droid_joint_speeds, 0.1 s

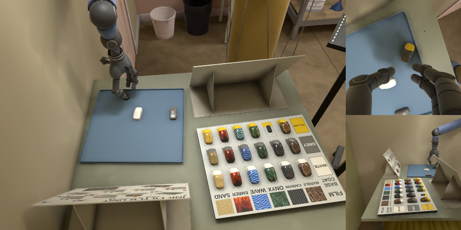R joints 95 85 -114 96 -71 -1 -52, 557 -756 79, 0 0 -100, -88 47 1, 40, tips 0 -32 176, 15 31 178, -15 31 178. Torso joints 868. Base. Camera 1342 -519 886, -61 -4 -79, 2 100 -6

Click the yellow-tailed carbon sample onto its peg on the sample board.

[-0.11, 0.15, 0.02, -0.04, 0.10, -0.03, 0.64, 0.74, 0.000, 0.000, 0.000, 0.000, 0.000, 0.000, 0.000, 0.000, 0.000, 0.000, 0.000, 0.000, 0.00]
